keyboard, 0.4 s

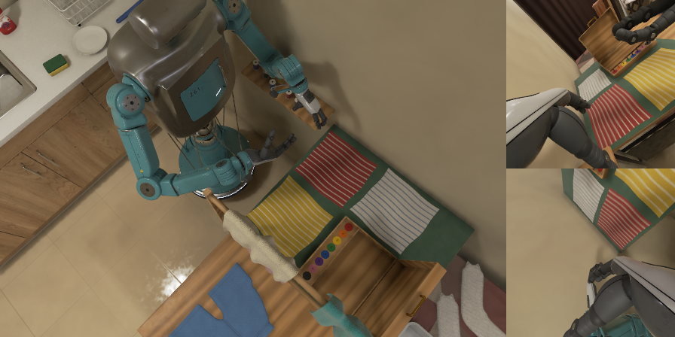R 39 1052 507, 62 -55 56, 57 80 16, 96, tips 15 -12 123, 21 106 124, 4 106 125. L 138 1181 643, 0 100 0, -77 0 64, 96, tips 15 12 123, 21 -106 124, 4 -106 125. Base. Camera 2226, -5 94 35, 100 6 0

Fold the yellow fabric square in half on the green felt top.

R> d48 f4 s61 i72 e4 j11
